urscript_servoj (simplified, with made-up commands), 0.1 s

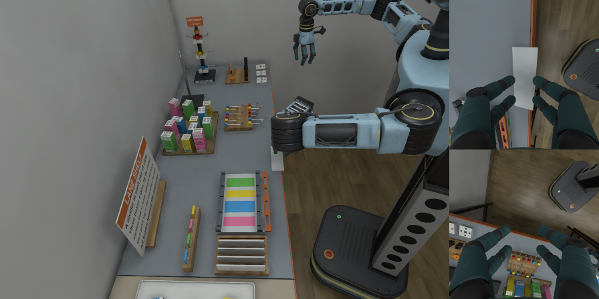R joints 108 65 -101 98 -82 94 80, 480 -334 1056, 0 0 -100, -68 73 0, 41, tips 19 -29 131, 19 29 131, -19 29 131, -19 -29 131. L joints 85 20 -113 105 -119 76 -63, 439 58 849, 28 14 -95, -87 -39 -31, 26, tips 18 21 131, 19 -22 131, -19 -22 131, -19 22 131. Torso joints 725. Base. Camera 184 827 1656, 41 -59 -70, -87 -47 -12
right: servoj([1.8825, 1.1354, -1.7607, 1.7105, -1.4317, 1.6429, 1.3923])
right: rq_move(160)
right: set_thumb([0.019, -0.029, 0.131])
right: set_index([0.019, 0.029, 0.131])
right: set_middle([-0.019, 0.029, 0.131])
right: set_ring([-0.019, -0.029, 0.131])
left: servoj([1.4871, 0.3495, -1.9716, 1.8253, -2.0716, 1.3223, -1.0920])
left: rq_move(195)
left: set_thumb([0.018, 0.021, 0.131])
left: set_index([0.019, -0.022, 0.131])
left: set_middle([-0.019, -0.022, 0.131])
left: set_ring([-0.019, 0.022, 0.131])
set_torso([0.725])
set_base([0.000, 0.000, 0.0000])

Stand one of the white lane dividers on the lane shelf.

right: servoj([1.8822, 1.1346, -1.7607, 1.7093, -1.4316, 1.6424, 1.3918])
right: rq_move(159)
right: set_index([0.019, 0.029, 0.132])
right: set_middle([-0.019, 0.029, 0.132])
right: set_ring([-0.019, -0.029, 0.132])
left: servoj([1.4502, 0.1151, -2.1428, 1.8559, -2.4154, 1.5710, -0.7315])
left: rq_move(215)
left: set_thumb([0.018, 0.017, 0.131])
left: set_index([0.019, -0.018, 0.131])
left: set_middle([-0.019, -0.018, 0.131])
left: set_ring([-0.019, 0.018, 0.131])
